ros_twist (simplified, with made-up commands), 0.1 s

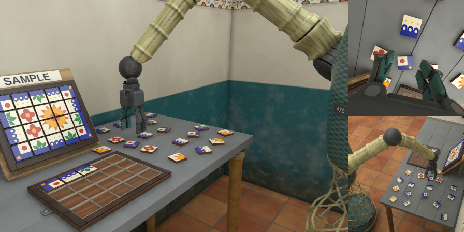R 796 -344 73, 1 0 -100, -79 61 0, 64. Base. Camera 723 670 410, -8 -96 -28, -100 9 -1

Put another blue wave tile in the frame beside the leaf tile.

twist: {linear: {x: -0.112, y: -0.204, z: -0.053}, angular: {x: -0.03, y: 0.00, z: 0.06}}
gripper: {position: 0.064}
cmd_vel: {linear: {x: 0.000, y: 0.000}, angular: {z: 0.00}}
